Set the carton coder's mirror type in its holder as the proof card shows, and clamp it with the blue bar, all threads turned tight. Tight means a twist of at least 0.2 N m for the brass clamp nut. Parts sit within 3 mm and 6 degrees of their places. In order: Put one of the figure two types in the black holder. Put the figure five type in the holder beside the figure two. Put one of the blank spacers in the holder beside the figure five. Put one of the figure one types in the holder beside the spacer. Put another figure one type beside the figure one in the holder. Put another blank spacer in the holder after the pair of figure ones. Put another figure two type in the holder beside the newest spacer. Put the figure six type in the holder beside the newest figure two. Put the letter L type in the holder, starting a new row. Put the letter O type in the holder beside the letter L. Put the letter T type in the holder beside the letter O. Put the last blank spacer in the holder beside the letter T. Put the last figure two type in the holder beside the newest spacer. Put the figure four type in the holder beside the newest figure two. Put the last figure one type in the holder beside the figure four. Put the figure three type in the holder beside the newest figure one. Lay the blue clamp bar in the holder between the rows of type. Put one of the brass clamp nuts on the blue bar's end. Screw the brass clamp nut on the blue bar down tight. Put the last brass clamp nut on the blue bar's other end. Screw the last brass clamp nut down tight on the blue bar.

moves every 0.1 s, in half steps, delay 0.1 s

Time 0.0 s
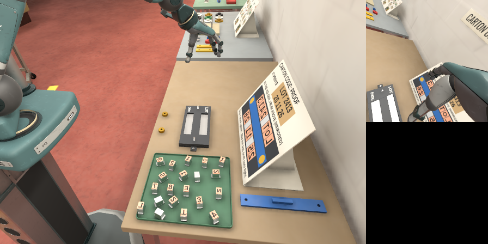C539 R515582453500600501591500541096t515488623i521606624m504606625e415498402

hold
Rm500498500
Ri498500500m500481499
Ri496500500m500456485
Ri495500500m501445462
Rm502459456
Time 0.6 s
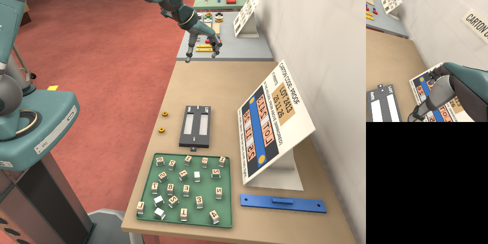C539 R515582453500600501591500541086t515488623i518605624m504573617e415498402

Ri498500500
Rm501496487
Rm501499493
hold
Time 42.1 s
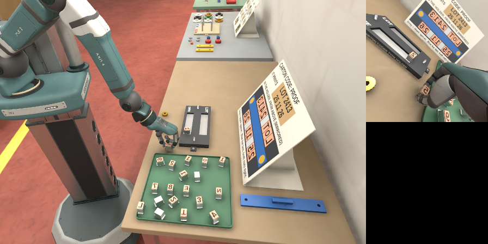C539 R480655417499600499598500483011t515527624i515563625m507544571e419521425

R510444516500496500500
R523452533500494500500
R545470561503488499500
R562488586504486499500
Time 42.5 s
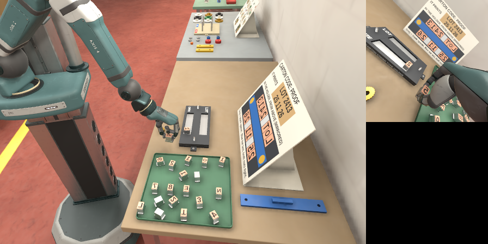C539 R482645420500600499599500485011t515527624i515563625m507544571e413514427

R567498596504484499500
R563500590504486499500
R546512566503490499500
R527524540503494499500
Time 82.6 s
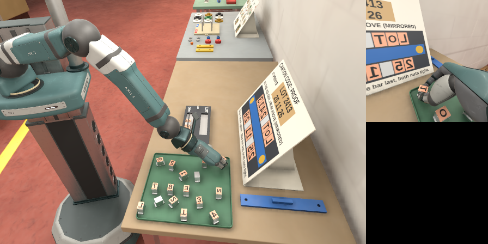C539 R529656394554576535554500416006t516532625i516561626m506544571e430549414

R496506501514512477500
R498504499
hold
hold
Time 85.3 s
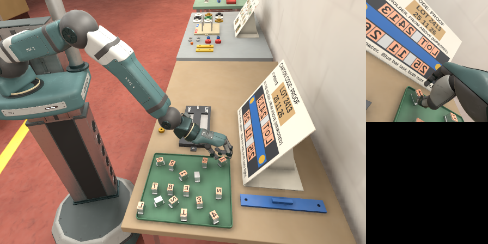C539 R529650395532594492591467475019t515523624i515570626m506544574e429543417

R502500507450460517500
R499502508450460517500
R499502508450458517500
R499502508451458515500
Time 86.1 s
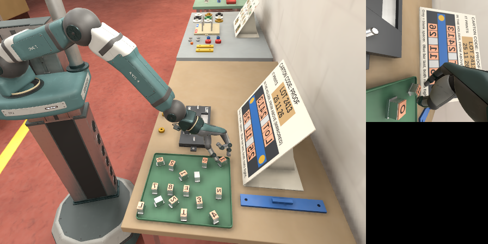C539 R529651395530578446590496544019t515523624i515570626m506544574e430543421

R500520500
R500512500t501505500i500494500
hold
Rt500505500i500494500
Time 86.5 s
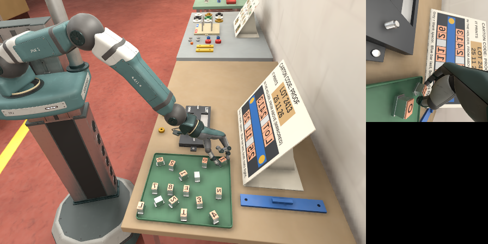C539 R529655395531576443587500548018t515524624i515569626m506544574e431547421

Rt500504500i500494500
Rt500501500i500496500
Rt500502500i500496499m500500499
Rt500502499m500500498
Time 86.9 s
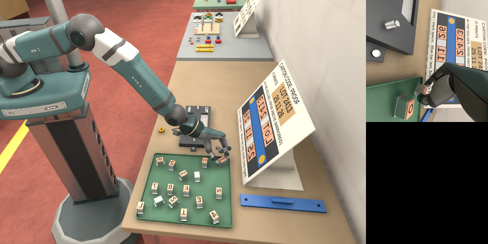C539 R529655395531576443588500548011t515528625i515564626m506544574e431547421

Rt500503499i500498499m500500497
hold
hold
R500500500504502501500
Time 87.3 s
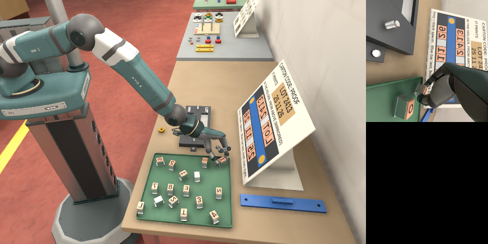C539 R529655395531576443588500548011t515527624i515564626m506544572e431547421

R500502500509506505500
R501500498516512508500
R503500497522518509500
R504498495530524512500
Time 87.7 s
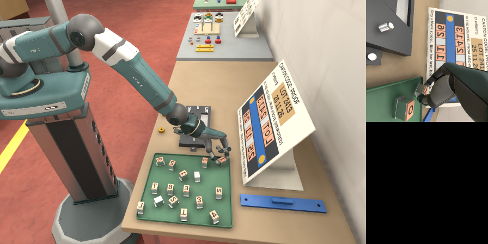C539 R529655395527580446590500544011t515528624i515564626m506544571e431547420

R504498495534530513500
R504500495536536512500
R504500495535538507500
R504500495534540505500
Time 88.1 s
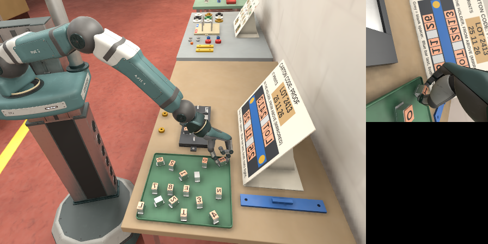C539 R529655395510592462597500525011t514528624i515564626m506544571e431549419

R502500494533540502500
R502500494534542501500
R500500494532542498500
R500502494531542495500
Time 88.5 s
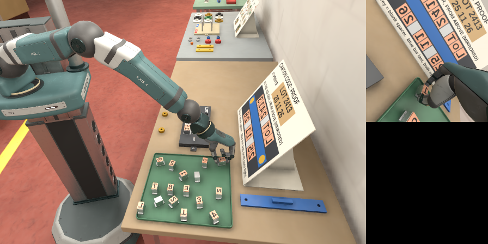C539 R530656395500599485600500496011t514528624i515564626m506544571e432551418

R498502493530542493500
R498502493530542491500
R498502493529542489500
R496502494528542486500
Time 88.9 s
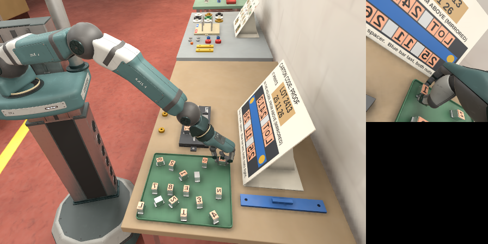C539 R530656394503600506594500465011t514528624i515564626m506544571e431551416

R495504496526538485500
R497504497516524490500
hold
R498492499
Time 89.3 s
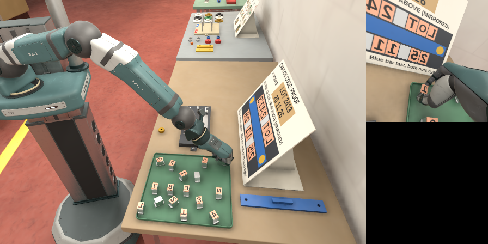C539 R529656394515597521582500443011t515528624i515564626m506544571e431550415

R498478499500500500500
R500456500
R498442506
R486446531499496502500
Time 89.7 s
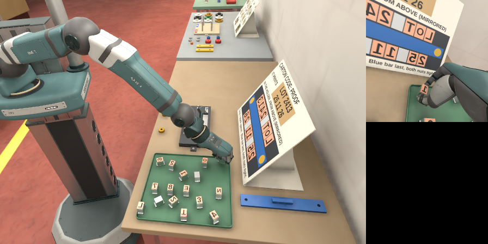C539 R529652394515596522582500442011t515528624i515564626m506544571e430546415

R471462562499490502500
R459480594497484501500
R450492612497482501500
R447498623499480502500
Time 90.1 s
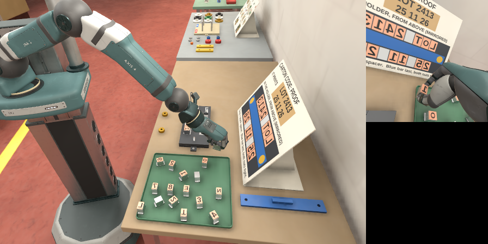C539 R524644405514597522585500448011t515528624i515564626m506544571e427535420

R446500625499478502500
R445498627497476501500t501502499m500500499
R445498627499476502500
R447498623499476502500
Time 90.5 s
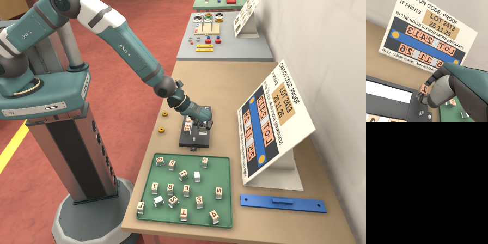C539 R513643430510597522592499461011t515528624i515564626m506544571e423526431

R451500617499478502500
R462510591499482502500
R474522559499488502500
R486534529
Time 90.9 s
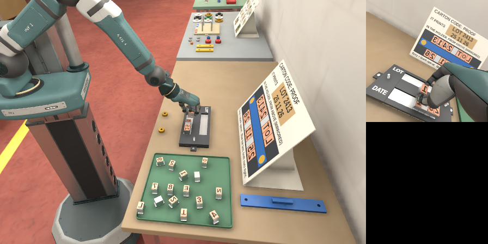C539 R503644452506597522597500476012t516527624i515564626m506544570e420521441

R495536509
R499524502
R498512499
R498504499
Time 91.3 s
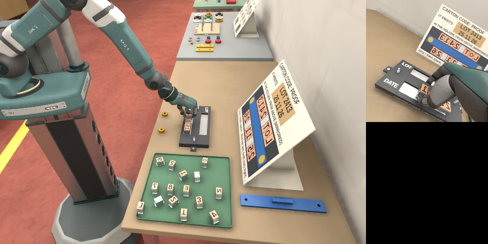C539 R501650455505597522598500478012t516527624i515564626m506544570e423525443

hold
hold
hold
R499502496501500498500
R499504491501502496500
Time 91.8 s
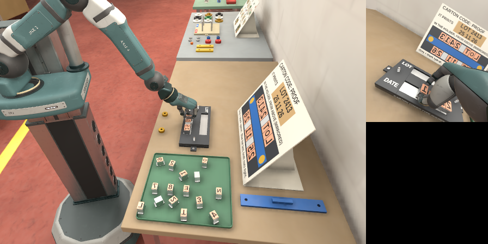C539 R501651455505597522598500478012t516527624i515564626m506544570e423525443

R499506491
R498508493501502498500
R497510495
R497512495
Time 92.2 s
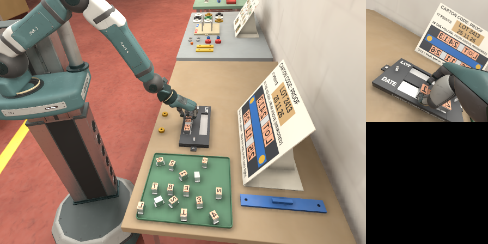C539 R501652454507597523597499477012t516527624i515564626m506544570e424526442

R499510497
R499506497
R498504499
R498502499
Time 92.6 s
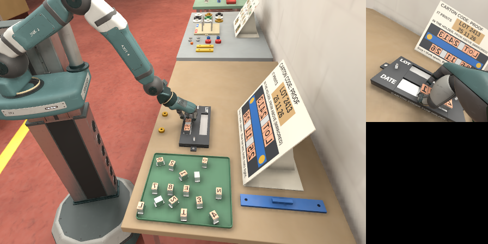C539 R501654453507597523597498477012t516527624i515564626m506544570e424528442

hold
hold
Rt499501500i500499500
Rt500499500i500499500
Rt500498500i500502500
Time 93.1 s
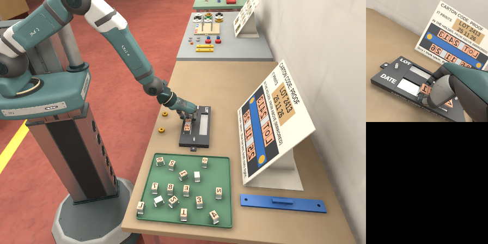C539 R500654453507597522597498477012t516527624i515564626m506544570e425528442

Rt500496500i500504500
hold
hold
hold
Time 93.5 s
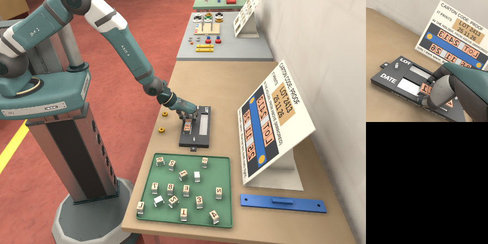C539 R500654453507597522597498477017t516524624i515568626m506544570e425528442

hold
R499494502
R500482506500498500500t501499500
R503468499498498499500t500502501m500499503
R505460478494498500500
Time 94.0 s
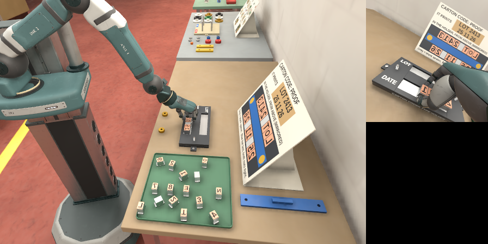C539 R500652454507597522597498477018t516523624i515568626m506544570e424527442

R506468443489498501500m500500502
R508484406485498501500m500501502
R510498381482500503500
R509502370482500503500
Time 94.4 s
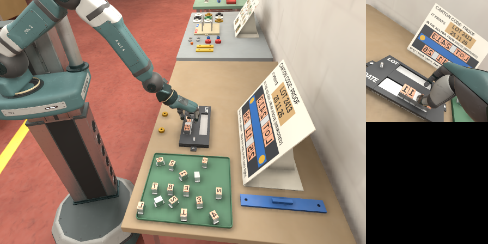C539 R502647440506599514598497479016t516526625i515568626m507543574e421523437

R510502368480500504500
R508502366482500504500
R510500367482500504500
R508500366481498506500
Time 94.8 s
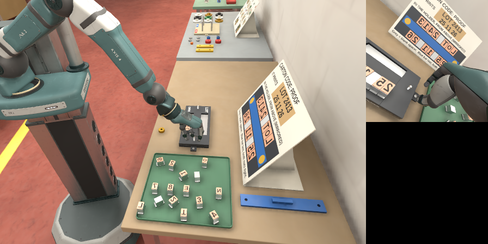C539 R504648413503600501598497479016t516526625i515568626m507544574e422525426

R508500368481496506500
R508502374484498505500
R507502395486498504500
R504500425491498503500
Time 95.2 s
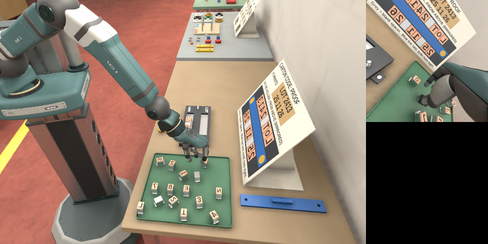C539 R506648387499599489598499481016t516526625i515568626m507544574e422529414

R502498454493498502500
R501498477
R499500489
hold
